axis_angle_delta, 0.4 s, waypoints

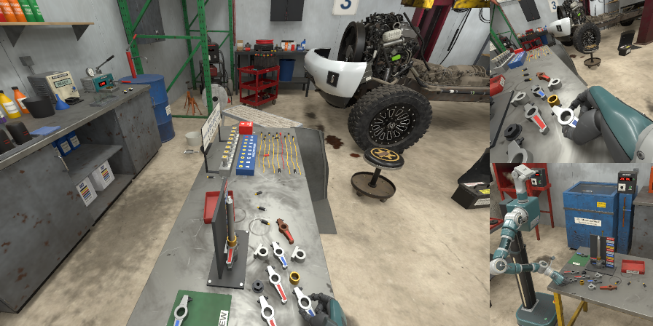R 437 -182 827, 54 54 -65, 71 -70 1, 16, tips 14 25 124, 17 69 126, 6 43 68, -10 40 61, -21 40 55. Base. Camera 141 -5 1509, 84 0 -55, 0 -100 0

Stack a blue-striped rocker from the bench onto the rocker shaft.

position: 2.1 2.5 8.2; rotation: 0.02 -0.11 -0.99 2.2; gripper: 0.1; thumb: 0.4 2.6 -0.8; index: 0.2 -2.6 -0.9; middle: 0.0 0.0 -0.3; ring: 0.0 0.1 -0.4; little: 0.0 0.0 -0.3
base: 0.0 0.0 0.0
